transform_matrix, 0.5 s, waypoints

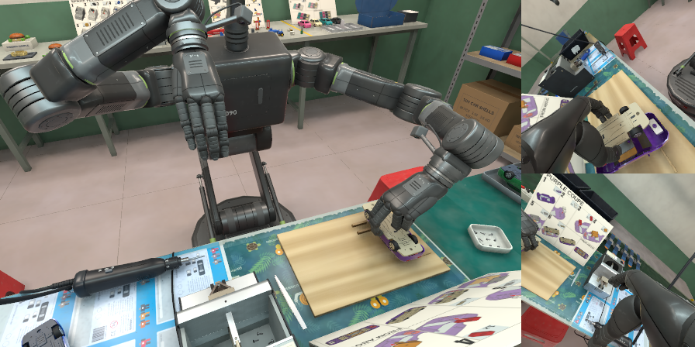R 449 -132 1052, 0 0 -100, 100 0 0, 96, tips 15 -12 123, 21 106 124, 4 106 125, -13 107 122, -28 104 102. L 573 207 826, -1 0 -100, -1 100 0, 49, tips 15 -14 124, 23 -78 125, 6 -78 125, -11 -43 56, -22 -42 51. Base. Camera 907 -180 1312, -76 22 -61, 29 96 -2
right matrix: -0.001 1.000 0.001 0.449 1.000 0.001 0.001 -0.132 0.001 0.001 -1.000 1.052; gripper: 0.096; thumb: 0.015 -0.012 0.123; index: 0.021 0.106 0.124; middle: 0.004 0.106 0.125; ring: -0.013 0.107 0.122; little: -0.028 0.104 0.102
left matrix: -1.000 -0.014 -0.006 0.573 -0.014 1.000 0.000 0.207 0.006 0.000 -1.000 0.826; gripper: 0.049; thumb: 0.015 -0.014 0.124; index: 0.023 -0.078 0.125; middle: 0.006 -0.078 0.125; ring: -0.011 -0.043 0.056; little: -0.022 -0.042 0.051
base: 0.000 0.000 0.000

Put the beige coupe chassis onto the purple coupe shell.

right matrix: -0.001 1.000 0.002 0.449 1.000 0.001 0.000 -0.132 0.000 0.002 -1.000 1.052
left matrix: -1.000 -0.013 0.005 0.563 -0.013 1.000 -0.005 0.229 -0.005 -0.005 -1.000 0.817; gripper: 0.034; thumb: 0.016 -0.027 0.123; index: 0.023 -0.072 0.124; middle: 0.006 -0.072 0.123
